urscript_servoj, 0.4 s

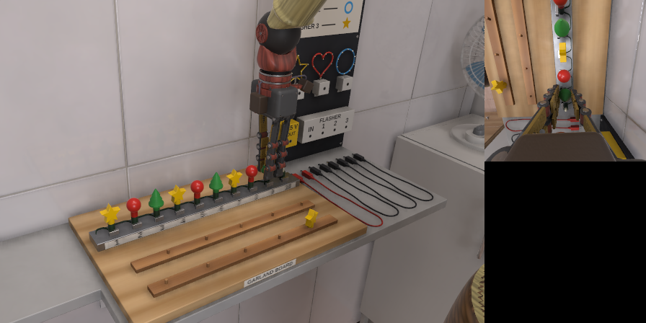R joints -11 33 22 84 0 41 -92, 651 126 78, -1 0 -100, 98 22 -1, 25. Torso joints 250. Camera -124 525 518, 82 -36 -45, -38 -92 5
servoj([-0.1962, 0.5713, 0.3857, 1.4699, 0.0071, 0.7175, -1.6010])
rq_move(207)
set_torso([0.250])

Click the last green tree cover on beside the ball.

servoj([-0.1947, 0.5604, 0.3880, 1.4783, 0.0097, 0.7081, -1.6046])
rq_move(174)
